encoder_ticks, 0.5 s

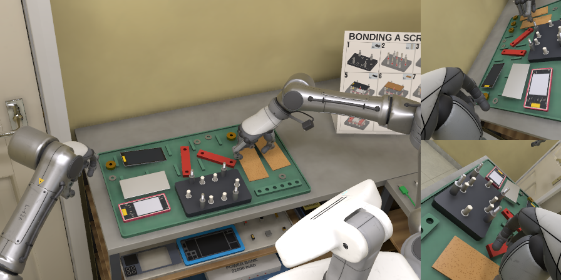R joints 80 56 -75 94 114 -54 -46, 677 -134 893, 8 -1 -100, -1 100 -1, 36, tips 13 15 126, 16 87 127, 7 47 80, -11 43 71. L joints 40 67 -12 116 87 -83 2, 605 336 999, 0 0 -100, -71 71 0, 35, tips 14 -15 126, 16 -86 127, 7 -47 80, -11 -44 71. Torso joints 627. Base. Camera -352 408 2049, 67 -27 -69, -33 -94 5
2959,2682,1193,3118,3350,1435,1527,36,13,15,126,16,87,127,7,47,80,-11,43,71,2502,2814,1906,3363,3034,1106,2065,35,14,-15,126,16,-86,127,7,-47,80,-11,-44,71,627,0,0,2048

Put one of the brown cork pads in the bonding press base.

2942,2675,1188,3118,3334,1448,1526,36,14,15,126,16,87,127,7,47,80,-11,43,71,2502,2814,1906,3363,3034,1106,2065,35,13,-15,126,16,-86,127,7,-47,80,-11,-43,72,627,0,0,2048
